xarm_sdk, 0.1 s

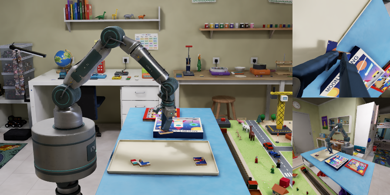R 555 45 884, -14 23 -96, -45 85 27, 10. Base. Camera 754 -1665 1475, -16 96 -24, 99 17 -1
arm.set_servo_cartesian([555.2, 45.0, 884.2, 164.5, -0.7, -151.9])
arm.set_gripper_position(90)
base.move(0.0, 0.0, 0.0)

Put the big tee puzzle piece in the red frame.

arm.set_servo_cartesian([553.4, 92.7, 883.6, 164.0, -0.5, -134.6])
arm.set_gripper_position(82)
